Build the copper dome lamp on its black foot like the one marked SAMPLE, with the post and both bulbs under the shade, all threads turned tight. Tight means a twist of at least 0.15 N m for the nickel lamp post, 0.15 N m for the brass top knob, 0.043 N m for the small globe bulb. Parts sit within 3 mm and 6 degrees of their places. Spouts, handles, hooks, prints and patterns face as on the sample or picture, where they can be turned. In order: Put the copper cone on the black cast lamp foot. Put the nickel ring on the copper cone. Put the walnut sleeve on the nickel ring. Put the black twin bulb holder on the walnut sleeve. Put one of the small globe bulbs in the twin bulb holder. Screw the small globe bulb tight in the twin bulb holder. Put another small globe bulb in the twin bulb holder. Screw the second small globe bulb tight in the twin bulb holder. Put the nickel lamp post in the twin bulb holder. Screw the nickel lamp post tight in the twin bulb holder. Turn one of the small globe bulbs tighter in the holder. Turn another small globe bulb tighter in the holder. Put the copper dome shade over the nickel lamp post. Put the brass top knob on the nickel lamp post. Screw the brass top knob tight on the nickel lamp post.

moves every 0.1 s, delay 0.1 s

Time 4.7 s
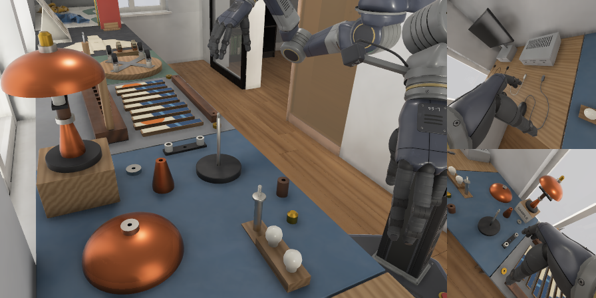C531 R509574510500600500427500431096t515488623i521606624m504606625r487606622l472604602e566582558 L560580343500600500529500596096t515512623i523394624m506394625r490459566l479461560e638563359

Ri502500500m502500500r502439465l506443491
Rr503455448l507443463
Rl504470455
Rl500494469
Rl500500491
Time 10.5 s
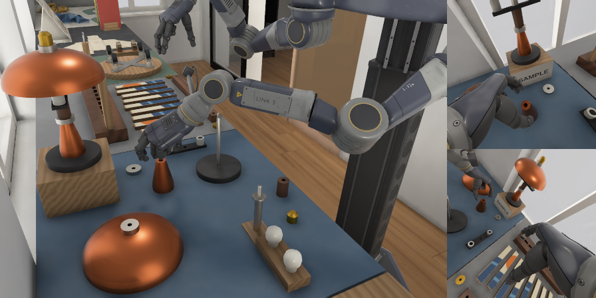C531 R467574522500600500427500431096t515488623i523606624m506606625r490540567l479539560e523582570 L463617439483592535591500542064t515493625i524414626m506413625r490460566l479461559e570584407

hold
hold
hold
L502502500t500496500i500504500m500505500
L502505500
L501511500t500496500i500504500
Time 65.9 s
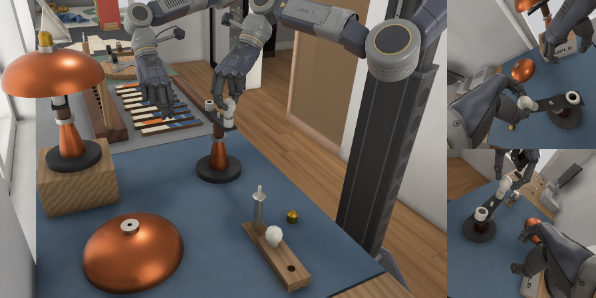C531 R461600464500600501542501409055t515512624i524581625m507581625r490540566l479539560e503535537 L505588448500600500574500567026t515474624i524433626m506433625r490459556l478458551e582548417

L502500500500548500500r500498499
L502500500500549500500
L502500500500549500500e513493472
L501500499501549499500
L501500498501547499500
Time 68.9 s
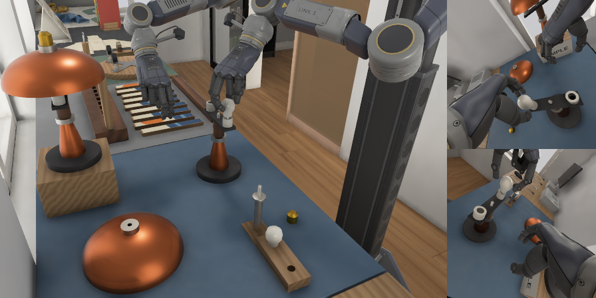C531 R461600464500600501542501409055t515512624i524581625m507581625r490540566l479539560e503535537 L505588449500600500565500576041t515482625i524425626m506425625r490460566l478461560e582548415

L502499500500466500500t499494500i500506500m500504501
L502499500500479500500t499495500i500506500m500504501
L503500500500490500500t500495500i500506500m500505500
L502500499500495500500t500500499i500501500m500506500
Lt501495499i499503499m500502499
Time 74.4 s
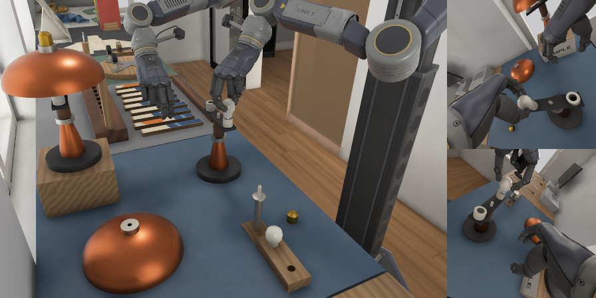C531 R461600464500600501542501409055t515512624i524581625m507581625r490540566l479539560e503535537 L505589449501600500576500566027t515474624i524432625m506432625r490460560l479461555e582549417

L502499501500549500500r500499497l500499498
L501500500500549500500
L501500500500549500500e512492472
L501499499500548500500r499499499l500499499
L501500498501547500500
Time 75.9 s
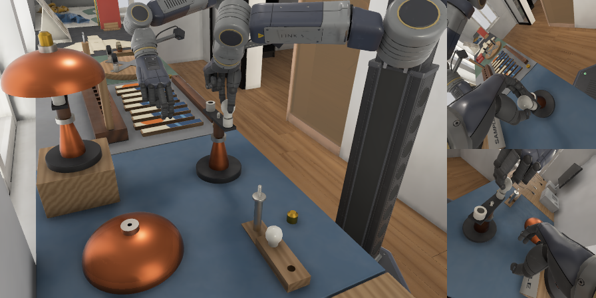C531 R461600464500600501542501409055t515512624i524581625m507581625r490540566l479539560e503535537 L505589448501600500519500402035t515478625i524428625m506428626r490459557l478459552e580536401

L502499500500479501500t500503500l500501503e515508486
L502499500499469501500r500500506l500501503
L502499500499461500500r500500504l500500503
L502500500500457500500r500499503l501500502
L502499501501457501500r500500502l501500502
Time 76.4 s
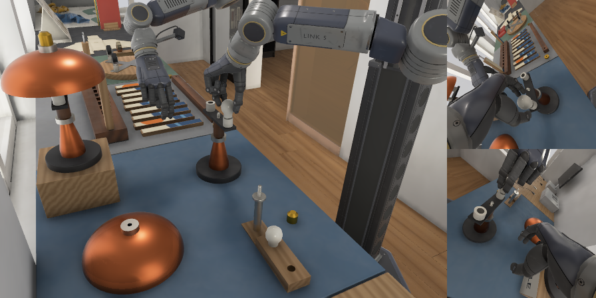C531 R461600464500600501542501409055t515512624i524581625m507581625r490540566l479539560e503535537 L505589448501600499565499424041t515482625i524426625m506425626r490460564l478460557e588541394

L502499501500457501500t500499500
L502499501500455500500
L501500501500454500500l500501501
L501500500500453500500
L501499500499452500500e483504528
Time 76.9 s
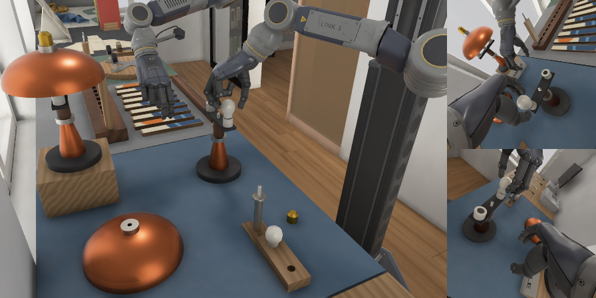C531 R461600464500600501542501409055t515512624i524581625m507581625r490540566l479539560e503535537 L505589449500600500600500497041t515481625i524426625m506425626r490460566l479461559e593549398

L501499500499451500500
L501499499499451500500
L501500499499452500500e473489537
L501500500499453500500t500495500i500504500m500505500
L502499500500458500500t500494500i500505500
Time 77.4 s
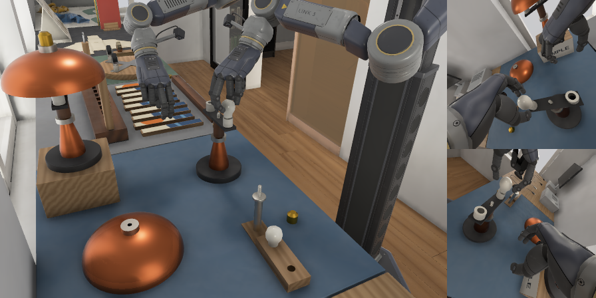C531 R461600464500600501542501409055t515512624i524581625m507581625r490540566l479539560e503535537 L505589449500600500564500577040t515481625i524426625m506425626r490460566l478461559e583548415

L503499501500467500500t500494500i500505500m500506500
L502499500500480500500t500495500i500505500m500506500
L502499500500490500500t500500499i500505500m500506500
L502499499500495500500t500498499i499501500m500502499
Lt501491498i499502499m500503498r500500499
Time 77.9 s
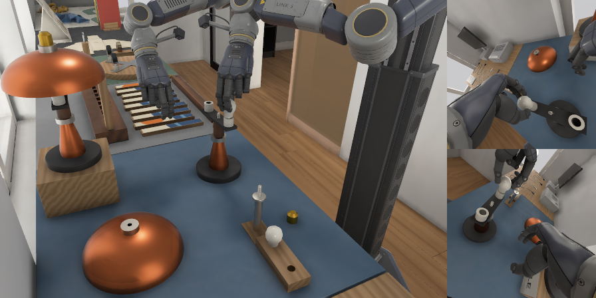C531 R461600464500600501542501409055t515512624i524581625m507581625r490540566l479539560e503535537 L505589449500600500526500596029t515477625i524432626m506432626r490460566l478461559e575543428

L501500500500501500500t501484497i499503499m500504498r500500497l501500498
L501500500500505500500t502482496i499506498m500507497
L502500500500516500500t502484496r500500497l501499497
L502499500500527500500i499507498m499508497r500500497e511509475
L502499499500538500500t501486496r500500497l500500498
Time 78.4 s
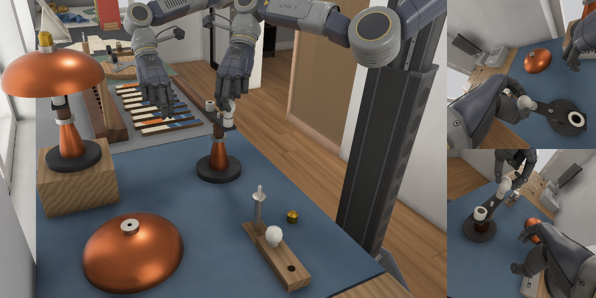C531 R461600464500600501542501409055t515512624i524581625m507581625r490540566l479539560e503535537 L505589449500600500540500592027t515474624i524432625m507432625r490460562l479460556e577545426

L502500499500545500500r500500497l500500498
L503500499500547500500e524509462
L502500500500548500500t500486497m500507498r500499497l500499498
L502500500500548500500
L502499500500548500500
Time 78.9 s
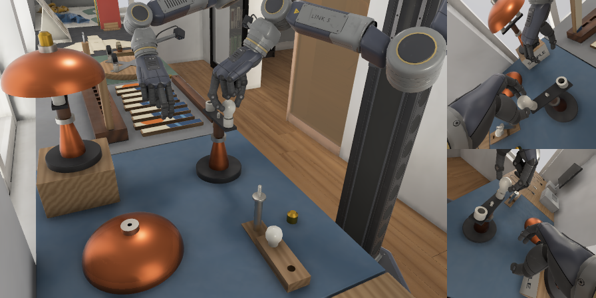C531 R461600464500600501542501409055t515512624i524581625m507581625r490540566l479539560e503535537 L505589448500600499592500539027t516474624i524432625m506432625r490460559l479460553e588550407

L501500500500547499500r499499499l500499498e510490473
L501500499501546499500
L501500499501545500500
L501500499501544500500t500485496r500499499
L501499499500544500500
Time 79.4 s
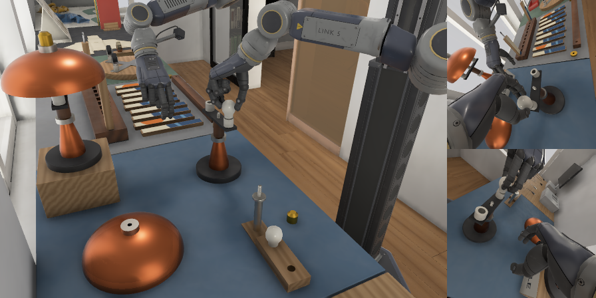C531 R461600464500600501542501409055t515512624i524581625m507581625r490540566l479539560e503535537 L505589449500600499589499454027t515474625i523432625m506432625r490458557l478458551e593546394

L501499499500544500500
L500499500500542500500t500492498i500503499m500504499
L501499500501537500500t501500500i500501500m500501500
L502499501501527500500t500502500i500498500m500498500
L502499501500515500500t500502500i500497500m500497500
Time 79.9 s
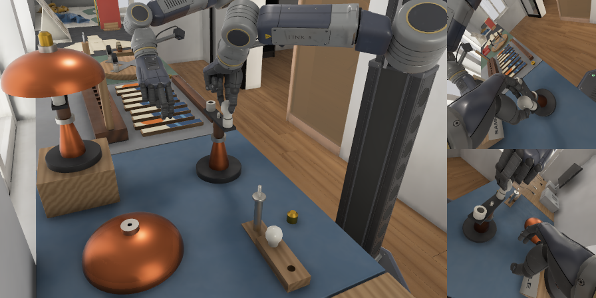C531 R461600464500600501542501409055t515512624i524581625m507581625r490540566l479539560e503535537 L505589448500600500527500404029t515476625i524432625m506432625r490458556l478458551e582537398

L502499500t500503500i500496500m500496500
L502500499500499500500t500505500i500495500m500495500r500501502l500501501
L502499500500490500500t500504500r500503503l501503503
L502499500499478500500r500501506l501502505e515508486
L502500499499468500500r500501504
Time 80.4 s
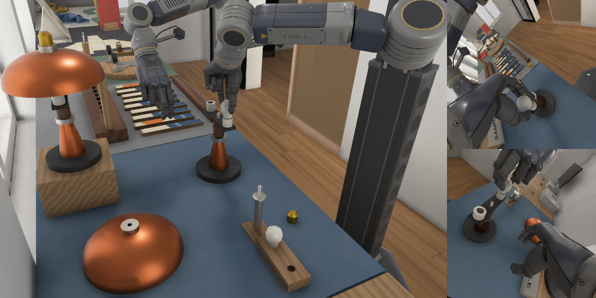C531 R461600464500600501542501409055t515512624i524581625m507581625r490540566l479539560e503535537 L505589448501600500529500404040t515481625i524426625m506425625r490460559l479461553e581536399

L503500500500461501500r500500503l500500502e525519489
L503499501500457501500r500500502l500500502e524523497
L502499501500455501500r500500502
L501499501500455500500r500500502l500500502
L501499501500454500500r500500502
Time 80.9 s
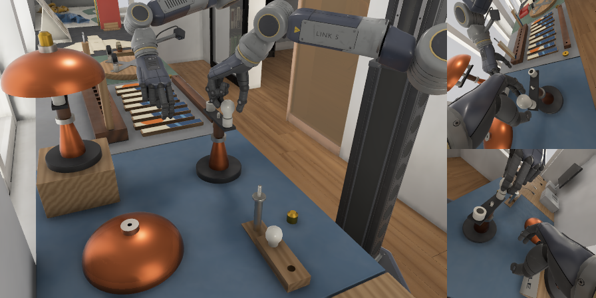C531 R462600464500600501542501409055t515512624i524581625m507581625r490540566l479539560e503535537 L505589448500600500587499451041t515481625i524426625m506425625r490460564l478461557e593546395

L501500501500453500500r500500502l501500502
L501500500500452501500
L501499499499451500500
L501499500499451500500e476496532
L501500500499451500500
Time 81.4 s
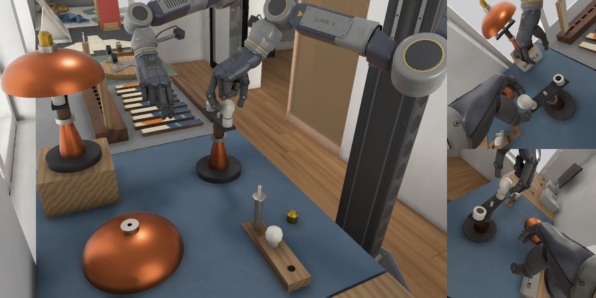C531 R461600464500600501542501409055t515512624i524581625m507581625r490540566l479539560e503535537 L505589449500600501596500527041t515481625i524426625m506425625r490460566l479461559e591552406

L501500500499451500500
L502500500499452499500t500495500i500503501m500504500
L502499500499458499500t500494500i500504501m500505500e475481536
L502499501500466500500i500505500m500505500
L502499500500481500500t500495500i500507500m500505500
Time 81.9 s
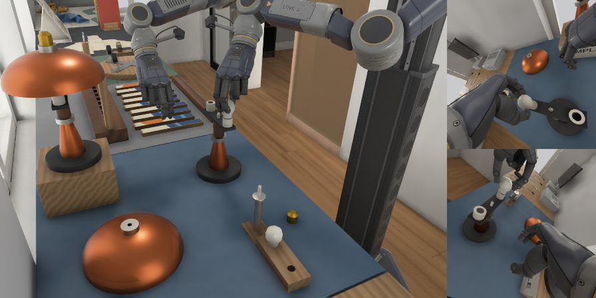C531 R461600464500600501542501409055t515512624i524581625m507581625r490540566l479539560e503535537 L505589449500600500535500594033t515477625i524429626m506429625r490460566l479461560e578546425

L502499500500494500500t500495500i500507500m500505500
Lt500497499i500502499m500501499
L502500500t501491498i499503499m500503499r500500498l500500499
L502500500500502500500t501486496i499505498m500505498r500500497l500500497
L501499500500513500500t501485496i499507498m500506498r500500497
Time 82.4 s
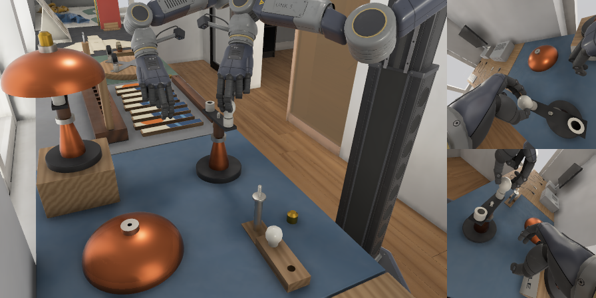C531 R461600464500600501542501409055t515512624i524581625m507581625r490540566l479539560e503535537 L505589449500600500524500597028t515475624i524431626m506431625r490460565l479461559e575544430

L501499500500527500500t501485497i499509498m500508498r500500497l501499497
L502500499500539500500r500500497
L503500499500546500500r500500497l501499498e523514461
L503500499500549500500t501485496r500500497l500500498
L502500500500549500500
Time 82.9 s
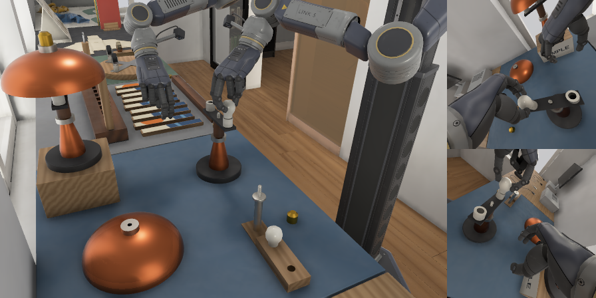C531 R461600464500600501542501409055t515512624i524581625m507581625r490540566l479539560e503535537 L505589449500600500571500570027t515474625i524432626m506432626r490460561l479460555e583550417

L501500501501549500500i499508498r500499497l500500498e522503467
L502500500501549500500
L502500499500549500500
L501500499500548500500t502485496m500507497r499499499l500499499
L501500499500546500500
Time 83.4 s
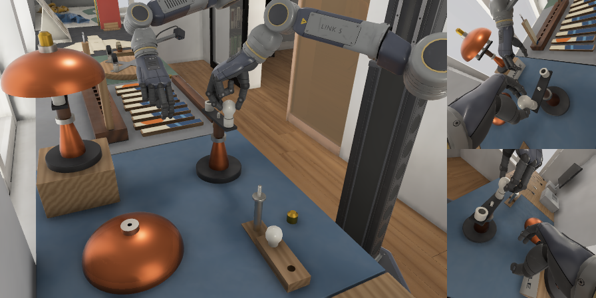C531 R461600464500600501542501409055t515512624i524581625m507581625r490540566l479539560e503535537 L505589449500600499597499477027t515474625i524432626m506432626r490459557l479460552e594551399

L501499499500545500500
L501499499500545500500m500506498r500498499l500499499
L501499500501545499500
L501499500501543499500
L501499501500538500500
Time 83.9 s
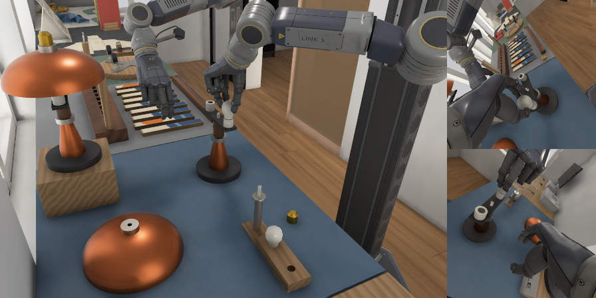C531 R461600464500600501542501409055t515512624i524581625m507581625r490540566l479539560e503535537 L505590448501600500548499412027t516474625i524432626m506433625r490457556l478458551e588542396

L502499501500526501500
L502499501500512500500
hold
hold
hold
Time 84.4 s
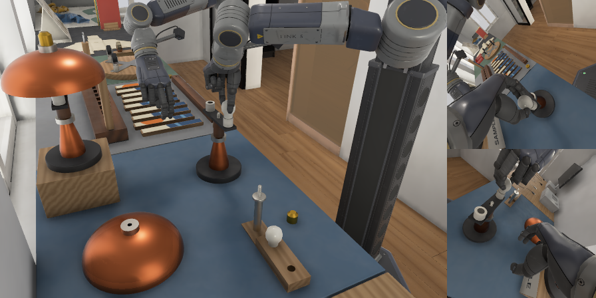C531 R461600464500600501542501409055t515512624i524581625m507581625r490540566l479539560e503535537 L505589448500600500518500402027t516474625i524432626m506432625r490457556l478458551e579536401

hold
Lt500489497i499506498m500505498
Lt500496499i500502499m500502499
Lt500501500i500499500m500499500
Lt500502500i500498500m500498500
Lt500503500i500497500m500497500
Lt500504500i500496500m500496500
Lt500507500i500492500m500492500r500502504l500502504
Li499494500m500494500r500501503l500501503
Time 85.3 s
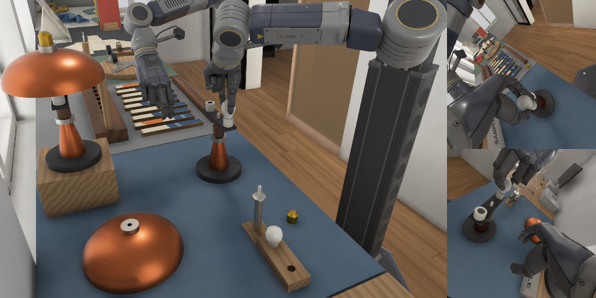C531 R461600464500600501542501409055t515512624i524581625m507581625r490540566l479539560e503535537 L505589448501600500518499402035t515478625i524428625m506429625r490457556l478458551e579536401

Lr500502506l501502505
Lt500501500r500500504l501500503
Lr500500504l500500503
Lr500500502l500500502
Lr500500502
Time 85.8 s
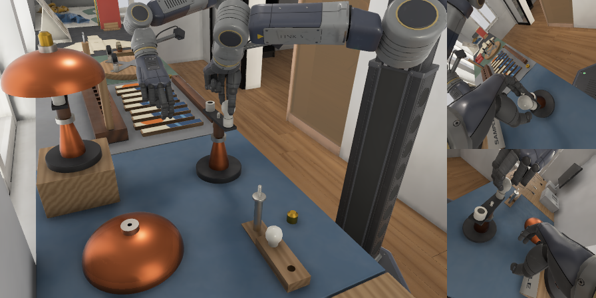C531 R461600464500600501542501409055t515512624i524581625m507581625r490540566l479539560e503535537 L505589448501600500518499402046t515484625i523423625m506423625r490459563l478460557e579536401

R504496497 L502496500r500500502l500500501
R507492494499501500500 L502492499t500504500i500496500m500496500l500500501
R513489486499502500500 L503485499m500495500r500501501e498492495
R520487478500503500500 L505479499r500501501
R527487468500505500500 L514480494
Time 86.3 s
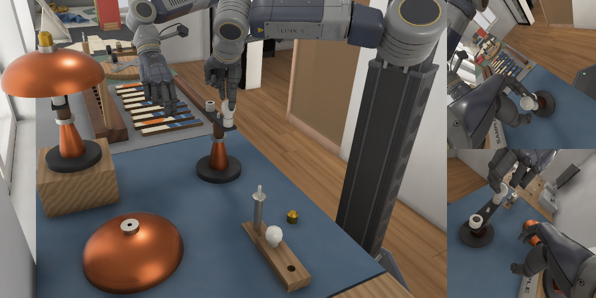C531 R465597460500600500540500409055t515512624i524581625m507581625r490540566l479539560e503535538 L505585448501600499518499402053t515487625i523419625m506419625r490459566l478460559e579535400

R532488462500506500500e498500495 L525485487l501501501
R536490459500506500500e495499491 L537491480
R536491459500507500500e495500488 L545495474
R536493459500507500500e495502483 L548500470
R535495459500507500500e493500479 L546502468
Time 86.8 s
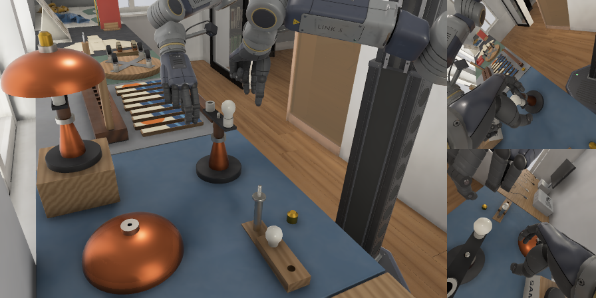C531 R482592439500600500529500404055t515512624i524581625m507581625r490540566l479539560e502535534 L522579438500600500518500402054t515488625i523419625m506418625r490460566l479461560e592539388

R535497459499507500500e493500475 L544506465
R535498459499507500500e493500472 L541507462
R536501459500507500500 L537509459
R536503459500507500500 L534510456e537505492
R536506459499507500500 L530511453e532501492
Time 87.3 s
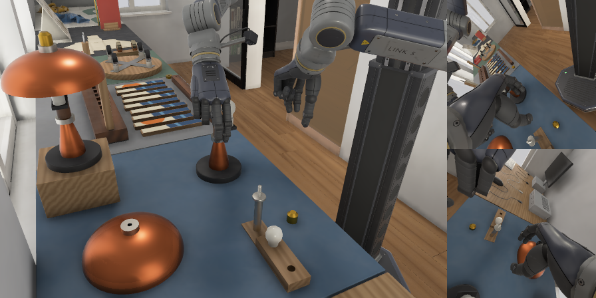C531 R501591416500600501517501401055t515512624i524581625m507581625r490540566l479539560e498535520 L544583418500600500518500402054t515488625i523419625m506418625r490460566l479461560e616547381

R534509459499507500500 L526511452e526499494
R534513460500507500500 L521512450e518497494
R533517462500507500500 L516513449e512493493
R530524465499507501500 L512514448
R527530469499507501500 L510514449
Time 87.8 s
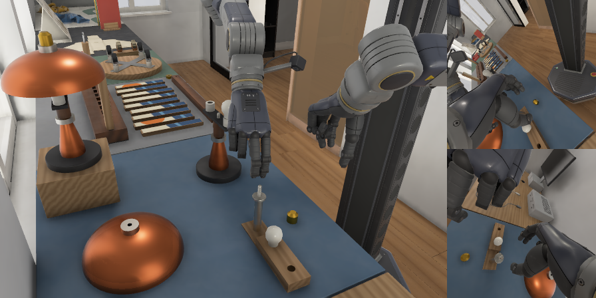C531 R519599394500600501505501400055t515512624i524581625m507581625r490540566l479539560e501539498 L555590390500600500518500402054t515488625i523419625m506418625r490460566l479461560e630547377

R522535476499507500500 L506514451
R515538483500507500500 L504513455
R508535492500506500500 L502512464
R503529498499504500500e511508492 L500511473
R500519501 L500510484
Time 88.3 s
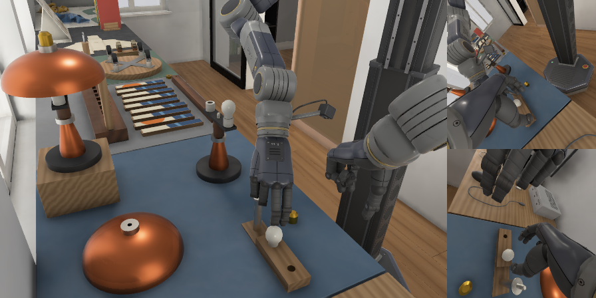C531 R528617383500600501493501400055t515512624i524581625m507581625r490540566l479539560e512547484 L558598366500600500518500402054t515488625i523419625m506418625r490460566l479461560e627541373

R499511502499502500500 L500507492
L500503498
R501501502
hold
hold
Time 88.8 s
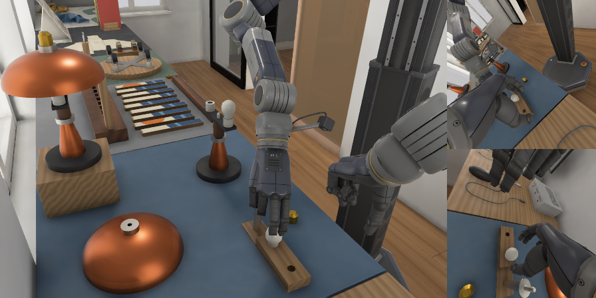C531 R528622383500600500491500400055t515512624i524581625m507581625r490540566l479539560e514548484 L558600362500600500518500402054t515488625i523419625m506418625r490460566l479461560e624540373

hold
R500499501
hold
R499499502 L500499503
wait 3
R501502501t500502500i499499500
R501505501t500506500i499497500m500497500r500500499l500500499
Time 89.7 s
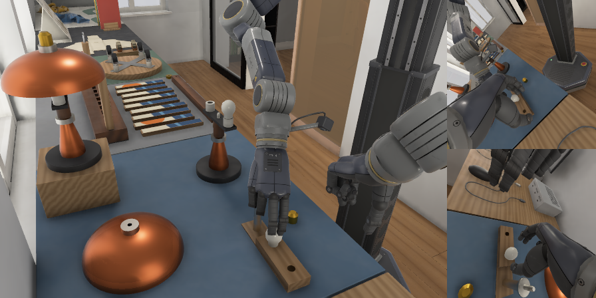C531 R528622384500600500491500400055t515512624i524581625m507581625r490540566l479539560e514548484 L558600363500600500518500402054t515488625i523419625m506418625r490460566l479461560e624540373

R501509501500500501500t500503500r500499500l501500500
R500512502t500503500i500498500m500498500r500500499
R500514502t500508499i500495500m500496499r500500498l500501498
R500514502t500501500i500499500m500499500r500501500l500501500
R501511502t500505500i500497500m500496500r500500499l500500499
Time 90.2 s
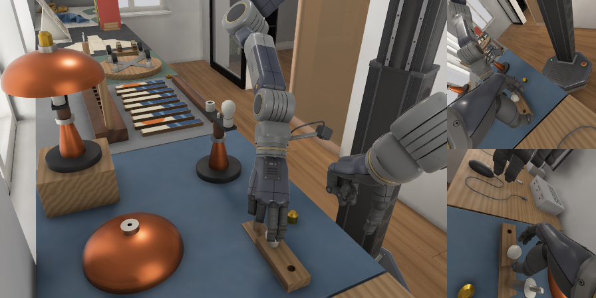C531 R528628384499600500491500400045t515518624i523577625m506578625r490540565l479539559e516550483 L558600363500600500518500402054t515488625i523419625m506418625r490460566l479461560e624540373

R500506501i500495500m500496500r500500501l500500501
R500502501m500496500
Rt500503500i500495500m500496500l500500501
Rt500503500i500495500m500496500
Rt500503500i500495500m500496500
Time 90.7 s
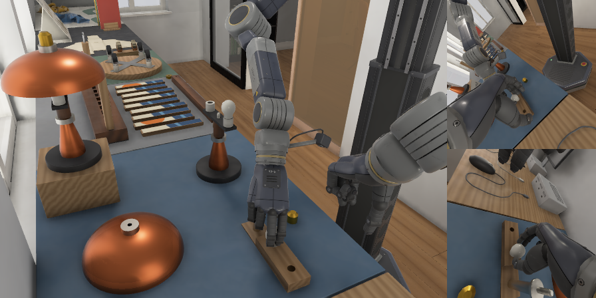C531 R528631384499600500491500400034t515523624i523571625m506572625r490540566l479539559e518551482 L558600363500600500518500402054t515488625i523419625m506418625r490460566l479461560e624540373

Rt500499500i501500500m500496500
Ri500501500m500496501
Rm500496500
Rt500505499i499496499m500499499
Rt500510499i500494499m500498499r500500497l500500497
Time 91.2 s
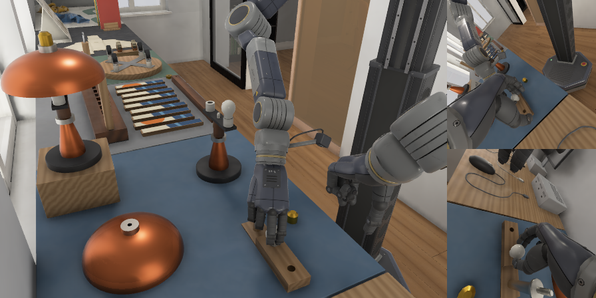C531 R528631384499600500491500400031t515522624i524570626m506567626r490540566l479539559e518551482 L558600363500600500518500402054t515488625i523419625m506418625r490460566l479461560e624540373

R501497502t500508499i500496499m500499499l501500497
R501493502t501508499i500496499m500497499r500500497
R500484501500499500500t501508498i499494499r500500497l501501498
R500474501t501509498m500496499l501500498
R499463503500498500500t501510498i499493499m500495499r500500497l500500498e484487505
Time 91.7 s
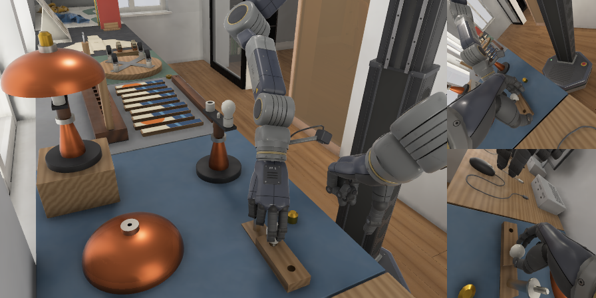C531 R528628384499600500491500400028t515525624i524568625m507567625r490540562l479540556e516550483 L558600363500600500518500402054t515488625i523419625m506418625r490460566l479461560e624540373

R496454505500496500500r500500497l500500498
R490449508500494500500t502511497l500500498
R485449512500493500500t502513497i499492498m499495498r500501498l500501498
R477454518501493500500t502514497m499494498e477478518
R470460522501493500500i499491498r499501498l500501499e478478522
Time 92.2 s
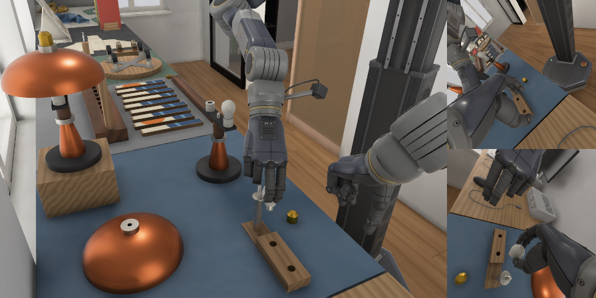C531 R523604387499600500500500400028t515525624i524568626m506567625r491540558l479540553e506542489 L558600363500600500518500402054t515488625i523419625m506418625r490460566l479461560e624540373

R464468526500493499500l500501499e482483527
R460477530500494499500t501514497r499501499e487488529
R457488532500494500500r500502499l500501499e491492529
R456497532500493500500
R458507530501493500500
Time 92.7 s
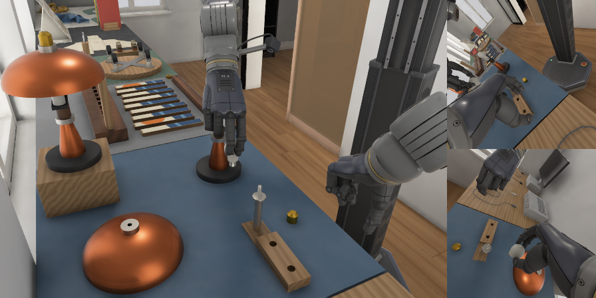C531 R503589401499600500512500401027t515525624i524568626m506566625r490542556l478542551e497534504 L557600363500600500518500402054t515488625i523419625m506418625r490460566l479461560e624540373

R463514527501494500500
R473519520500495500500
R483521513500496500500
R491517507
R497511503500499501500
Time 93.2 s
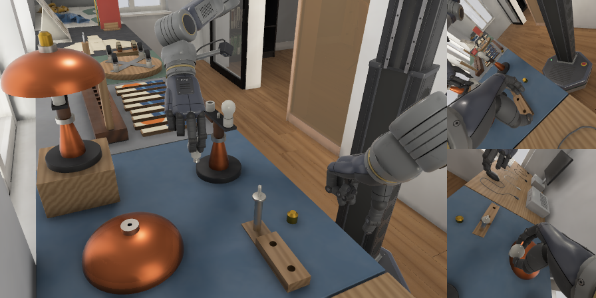C531 R486597413500600500522500402027t515525624i524568626m506566625r490543556l478542551e499538512 L557600363500600500518499402054t515488625i523419625m506418625r490460566l479461560e624540373

R500505502500499501500
hold
hold
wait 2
R501499500
R502499500
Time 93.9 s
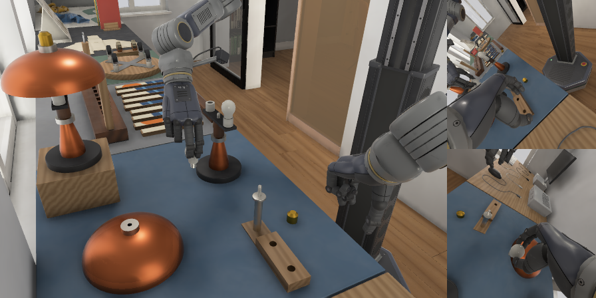C531 R485600414499600500523500403027t515525624i524568626m506566625r490543556l478542551e500539512 L557600363500600500518499402054t515488625i523419625m506418625r490460566l479461560e624540373

R502499500t502515496i498490497m501496498
hold
hold
B500499497
B500498487
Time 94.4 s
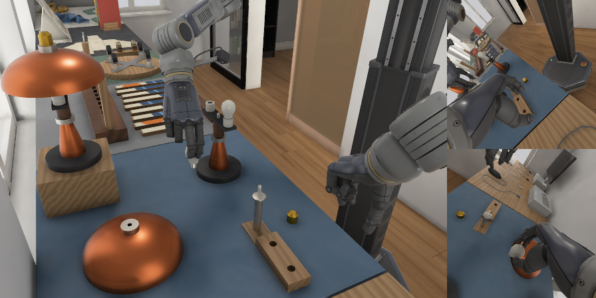C531 R485600414499600500523500403027t515525624i524568626m507566625r490543556l478542551e500539511 L557600363500600500518500402054t515488625i523419625m506418625r490460566l479461560e624540373

B499495472
B499493458
B498490447
B498489438
B498488431
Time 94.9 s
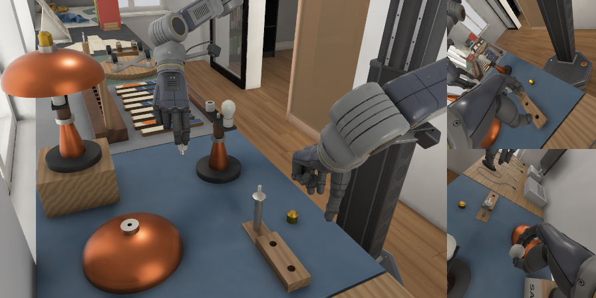C531 R476600432499600500511501401027t515525624i524568626m507566625r490543556l478542551e502539527 L542600372500600500506500400054t515488625i523419625m506418625r490460566l479461560e608540375

B498488428
B497487428
B497488431
Rm500496499 B498489437
B499491446
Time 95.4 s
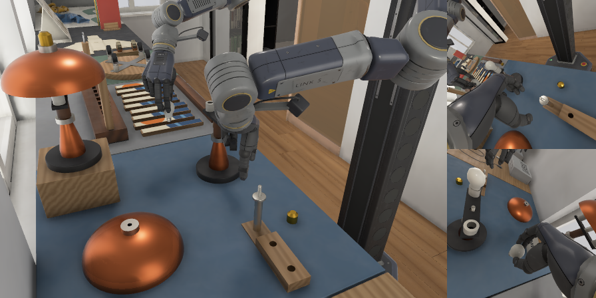C531 R463600472499600500487500401027t515525624i524568626m507566625r490543556l478542551e514539562 L513600399500600500482500402054t515488625i523419625m506418625r490460566l479461560e576540386

B499492457
B499495470
B499497485
hold
hold
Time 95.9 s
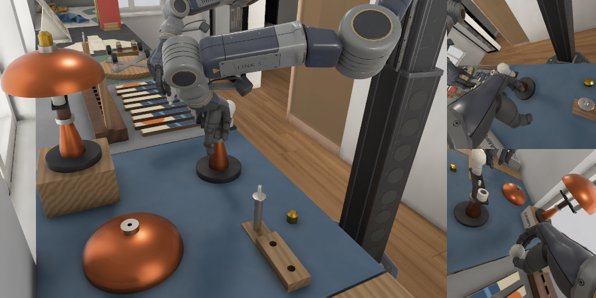C531 R461600502499600500471500404027t515525624i524568626m507566625r490543556l478542551e524539578 L498600421500600499466499406054t515488625i523419625m506418625r490460566l479461560e560540396

hold
hold
hold
hold
Rt503514496
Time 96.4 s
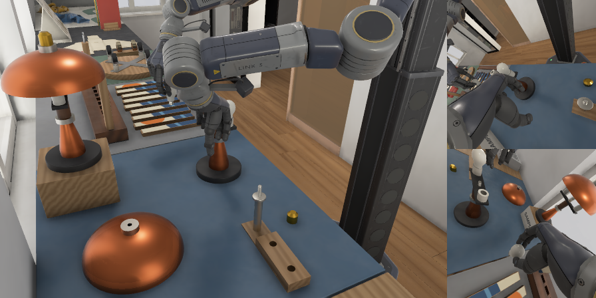C531 R461600501499600501471500404027t515525624i524568626m507566625r490543556l478542551e523539578 L498600420500600499466500406054t515488625i523419625m506418625r490460566l479461560e560540396

hold
hold
R503495499500499500500t502512497i498491497m500498500 L503495499t500497500i500503500m500504500
R505490497500498500500t501510498i498492498 L505492497500499500500t500495500i500502500m500502500r500500499
R508486494500494500500 L511491491500495500500t500497500i500502500m500503500r500500499
